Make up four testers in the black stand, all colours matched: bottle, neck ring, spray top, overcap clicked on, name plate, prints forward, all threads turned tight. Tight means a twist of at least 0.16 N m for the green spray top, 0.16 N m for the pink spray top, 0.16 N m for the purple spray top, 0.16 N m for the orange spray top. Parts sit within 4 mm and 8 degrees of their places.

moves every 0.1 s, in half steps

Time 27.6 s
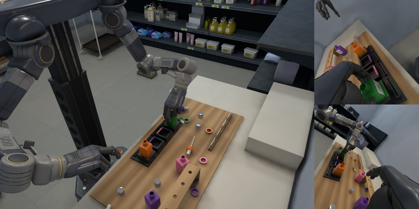C539 R451642354527594521574466557096t515488623i523606624m506606625r490539570l479539564e363619373 L508677450499600498552502585035t515479624i524429625m506429625r490457556l478458551e478651526

Rr500500498l500500498 Lt502487498i499506499m500506499
Rr500500498l500500498 Lt501496500i500502500m500502500
Rr500500498 Lt500501500i500499500m500499500
Rr500500498l500500498 Lt500502500i500498500m500498500
Rl500500498 Lt500503500i500496500m500496500
Lt500504500i500496500m500496500
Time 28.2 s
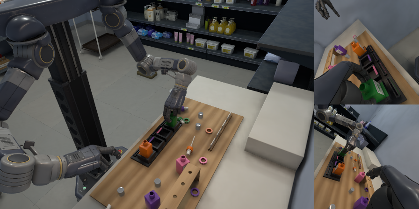C539 R452643354527594521574466557096t515488623i523606624m506606625r490540566l479539561e363619373 L508678450499600498552502585041t514482624i524426626m506425625r490457556l478458551e478652526

L500500503t500504500i500494500m500495500r500502504l500502503
Ll500501503
Lr500502507l501502505
Lr500500504l501501502
R503500503500500503500t500504501i500493501m500496500 L500494503r500500504l500500502
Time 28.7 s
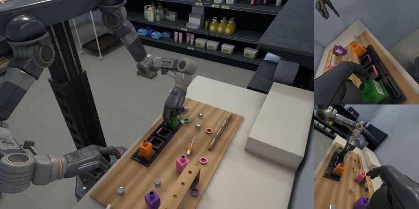C539 R451642354527594521574466557096t515488623i523606624m506606625r490540566l479539560e363619373 L508678450499600498552502585049t514485624i524421626m506421625r490459562l478460555e478652526

R523512500497500506500t500512501i500485501m500488500 L500468503r500500502l501501503e518490502
R547526499493500510500i501486501m500488500 L501442507r500500502
R569540499489500514500t500513500i501489500m500488500 L520436528496496501500r500500502l501501503
R583550496486500517500t500512500i500489500m500488500e570480471 L539442551491490506500
R592554496486502520500t500512500i500496500m500488500 L555448575489486508500r500501501
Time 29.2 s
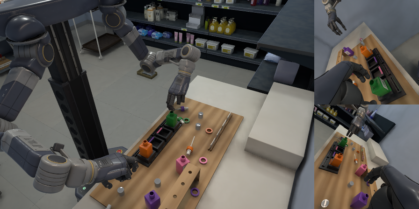C539 R465652353517598514577478560068t515505624i524586626m506589625r490540566l479539560e375616368 L512665456498600495549505587049t514486624i524421626m506421625r490459566l479461559e482649528

R592554496484502521500t500506500i500496500m500495500 L566454590486484508500
R589554496483500520500t500501500i500499500 L570456597486484508500
R581550496484500515500t500506500i500495500m500498500r500501499l500501499 L570456597486484508500e525476554
R555544499489502511500t500502500i500498500r500501500l500500499 L569456595484484507500e533462579
R525532500t500507500i500497500m500496500r500500499 L570458597486484506500e529456578
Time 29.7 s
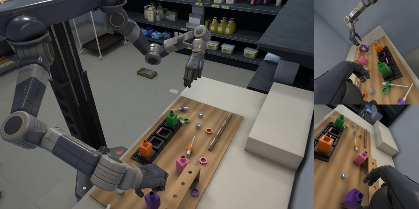C539 R488667352499600501580500560052t515514624i524580626m506582625r490540566l478539559e399612366 L532651484493597478533523592049t514486624i524421626m506421625r490460566l479461559e486644542

R504516501t500498500i500501500m501499500r500500501 L566458595486484506500e525454568
R497504500499500499500 L560460587486484506500e522456554
Rm500501500 L549468570489486503500e518468533
Rt500499500 L535478547493492501500e515478516
R499500501 L517490523496496501500
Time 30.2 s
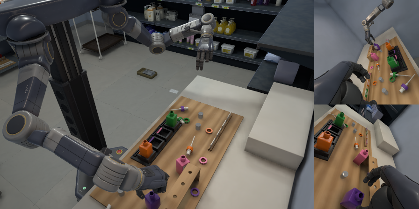C539 R488669352500600500580500560054t515512624i524581626m506581625r490540566l478539559e401613367 L546643502492594467521534592049t514486624i524421626m506421625r490460566l479461559e491635555

L503496506
hold
hold
hold
hold
R497498500 L497500497
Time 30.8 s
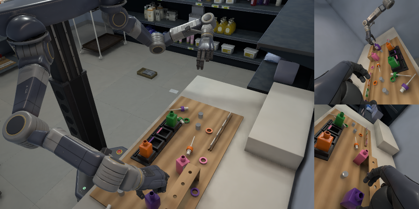C539 R488669352500600500580500560054t515512624i524581626m506581625r490540566l478539559e400613367 L546643503492594466521534592049t514486624i524421626m506421625r490460566l479461559e491634555

hold
hold
hold
R497526500
R497552500
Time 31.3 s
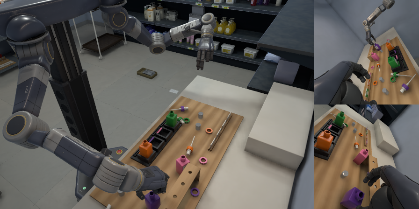C539 R488671351500600500580500560054t515512624i524581626m506581625r490540566l478539559e401614367 L546643502492594467521534592049t514486624i524421626m506421625r490460566l479461559e491634555

R497558500e515516510
R497548500t500504500i500496500m500496500
R497528503t500505500i500495500m500495500
Rt500505500i500495500m500495500
Rt500504500i500494500m500495500
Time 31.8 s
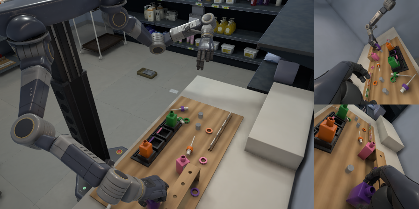C539 R488681351500600500580500560045t515517624i524577626m506577625r490540566l478539559e403617369 L546643502492594467521534592049t514486624i524421626m506421625r490460566l479461559e491634555

Rt500504500i500494500m500495500
Rt500504500i500494500m500495500
Rt500504500i500494500m500495500
Rt499500500i500498500m500499500
Rt500507499i499496499m500497499r500500499
